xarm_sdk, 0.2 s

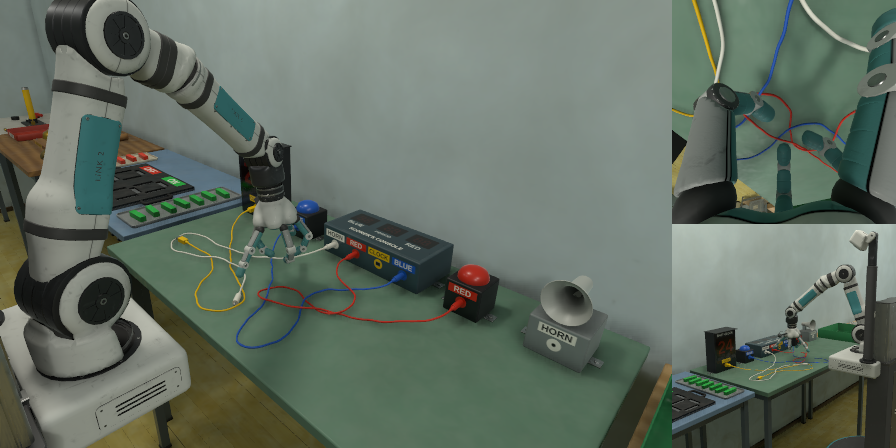R 505 85 81, 7 -13 -99, 33 -93 14, 44, tips 0 -30 133, 112 -37 129, 18 24 132, -18 24 133, -113 -36 129. Base. Camera -67 -647 582, 65 64 -41, 70 -71 2
arm.set_servo_cartesian([504.8, 85.1, 80.8, 171.7, -1.1, 19.5])
arm.set_gripper_position(238)
arm.move_thumb(0.0, -30.0, 132.9)
arm.move_index(112.3, -36.9, 129.1)
arm.move_middle(18.1, 24.1, 132.4)
arm.move_ring(-17.8, 24.4, 132.8)
arm.move_little(-112.8, -36.5, 128.9)
base.move(0.0, 0.0, 0.0)

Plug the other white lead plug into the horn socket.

arm.set_servo_cartesian([483.0, 97.0, 76.8, 173.9, -1.1, 6.0])
arm.set_gripper_position(239)
arm.move_thumb(0.0, -30.6, 132.4)
arm.move_index(112.3, -36.2, 129.7)
arm.move_middle(18.0, 23.9, 132.2)
arm.move_ring(-17.7, 24.1, 132.8)
arm.move_little(-112.9, -36.5, 128.8)
base.move(0.2, -0.1, 0.0)
